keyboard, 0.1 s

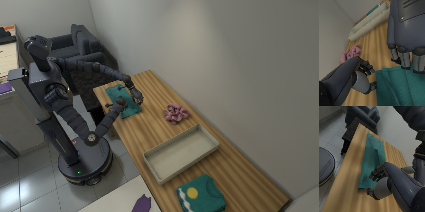R -307 1020 989, 0 100 0, -21 0 98, 26, tips 15 26 124, 21 68 125, 4 68 126, -12 68 121, -28 70 109. L -199 1018 1090, -1 100 0, -77 -1 63, 26, tips 15 -26 124, 21 -67 125, 4 -67 125, -12 -68 122, -28 -70 109. Base. Camera 1896, 0 69 72, 100 0 0

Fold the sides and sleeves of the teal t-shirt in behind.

R> a2 f7 w2 q1 L> d2 f8 s4 e1 x1
